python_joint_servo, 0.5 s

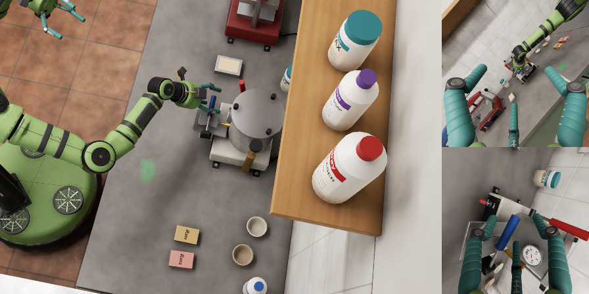R joints 49 47 -52 81 -156 59 -72, 673 -387 157, 70 -27 -66, 71 40 59, 69. L joints 14 12 -16 140 -117 66 -32, 395 -39 372, 36 -93 -7, -91 -33 -26, 102. Torso joints 870. Camera 174 -919 1608, 27 25 -93, 82 -56 9
right.servo_j([0.856, 0.822, -0.903, 1.418, -2.714, 1.035, -1.262])
right.gripper.move(0.069)
left.servo_j([0.250, 0.214, -0.284, 2.447, -2.050, 1.151, -0.558])
left.gripper.move(0.102)
torso.move(0.870)

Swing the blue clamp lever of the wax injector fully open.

right.servo_j([0.853, 0.806, -0.908, 1.362, -2.719, 0.992, -1.271])
